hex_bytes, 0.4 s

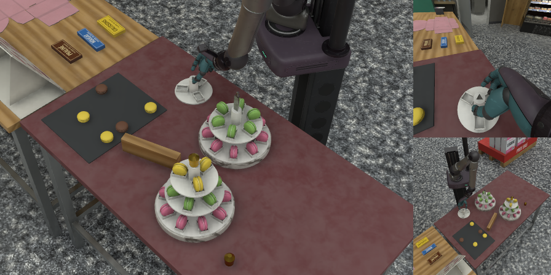R -35 1355 1473, -54 84 -4, -9 0 100, 31, tips 15 15 124, 15 79 125, 7 43 74, -10 40 66, -21 39 60. Base. Camera 1439, 0 75 66, 100 -1 0

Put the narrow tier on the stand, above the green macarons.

76B8008D780C7F3809AB1800800800800800800800800800800800800800800800800800800
